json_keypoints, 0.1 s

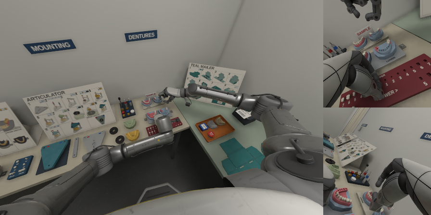R 669 -142 982, 25 50 -83, 38 74 56, 6, tips 17 35 123, 19 66 124, 7 47 80, -10 44 71. L 551 -115 853, 5 -13 -99, -97 -22 -2, 0, tips 18 -42 122, 19 -60 124, 7 -47 76, -11 -44 67. Base. Head -12 48. Camera 133 -19 1526, 65 -14 -75, -21 -98 0
{"right": {"points": [638.4, -201.3, 1081.6, 663.9, -151.2, 974.8, 673.7, -132.4, 989.0], "thumb": [17.0, 35.0, 122.8], "index": [18.7, 66.3, 124.0], "middle": [6.6, 47.1, 80.2], "ring": [-10.4, 43.8, 71.5]}, "left": {"points": [544.4, -99.6, 971.8, 540.9, -117.4, 852.8, 560.4, -113.0, 853.3], "thumb": [18.3, -42.4, 122.4], "index": [19.1, -59.7, 123.8], "middle": [7.1, -47.0, 76.0], "ring": [-10.8, -43.5, 67.3]}, "base": [0.0, 0.0, 0.000], "head": [-0.216, 0.843]}

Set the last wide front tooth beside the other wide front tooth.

{"right": {"points": [638.5, -201.4, 1081.5, 664.2, -151.1, 975.0, 673.7, -132.7, 988.8], "thumb": [16.5, 34.4, 122.9], "index": [18.7, 66.3, 123.9], "middle": [6.6, 47.4, 80.4], "ring": [-10.4, 43.8, 71.6]}, "left": {"points": [544.6, -99.3, 972.8, 541.1, -117.2, 853.8, 560.6, -112.8, 854.2], "thumb": [18.2, -44.2, 121.7], "index": [19.0, -57.8, 123.1], "middle": [7.0, -46.9, 75.8], "ring": [-10.9, -43.5, 67.2]}}
